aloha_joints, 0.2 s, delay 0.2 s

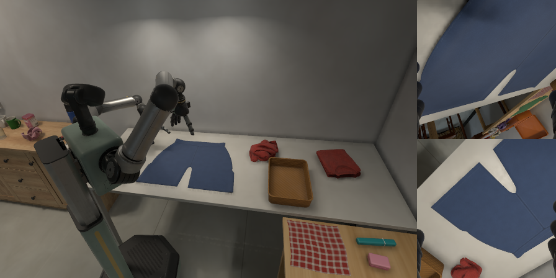R joints 147 19 -121 103 -71 50 77, 475 -98 414, 0 0 -100, 0 100 0, 126, tips 0 -75 145, 23 74 147, 0 74 147, -23 74 147. L joints 61 67 -65 89 -71 28 -108, 520 305 129, 4 -67 -74, 76 -47 46, 126, tips 0 76 145, 23 -74 147, 0 -74 147, -23 -74 147. Torso joints 724. Base. Camera -118 -1032 1108, 51 63 -58, 74 -67 -7
[1.068, 1.174, -1.134, 1.555, -1.239, 0.486, -1.888, 1.00, 0.000, 0.076, 0.145, 0.023, -0.074, 0.147, 0.000, -0.074, 0.147, -0.023, -0.074, 0.147, 2.568, 0.338, -2.103, 1.796, -1.236, 0.869, 1.350, 1.00, 0.000, -0.075, 0.145, 0.023, 0.074, 0.147, 0.000, 0.074, 0.147, -0.023, 0.074, 0.147, 0.724, 0.000, 0.000, 0.000]

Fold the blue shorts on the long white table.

[1.336, 0.957, -1.486, 1.434, -1.231, 0.436, -1.871, 1.00, 0.000, 0.076, 0.145, 0.023, -0.074, 0.147, 0.000, -0.074, 0.147, -0.023, -0.074, 0.147, 2.567, 0.338, -2.102, 1.798, -1.235, 0.868, 1.353, 1.00, 0.000, -0.075, 0.145, 0.023, 0.074, 0.147, 0.000, 0.074, 0.147, -0.023, 0.074, 0.147, 0.725, 0.000, 0.000, 0.000]
